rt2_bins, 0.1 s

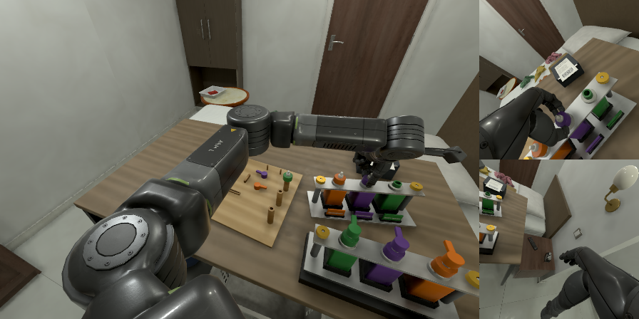R 365 -335 1190, 0 0 -100, 100 0 0, 96, tips 15 -12 123, 21 106 124, 4 106 125, -13 107 122, -28 104 102. L 604 196 982, -1 0 -100, -86 -51 0, 26, tips 16 -25 125, 24 -67 126, 6 -66 125, -10 -40 65, -21 -39 59. Base. Head 54 37. Camera 62 69 1397, 44 65 -62, 81 -59 -3

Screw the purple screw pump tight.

0 128 128 128 128 128 128 0 128 128 128 128 128 128 128 128 128 128 128 128 128 128 128 128 128 128 128 129 86 228 128 128 128 128 128 128 128 128 128 128 128 128 128 128 128 128 128 128 128 128
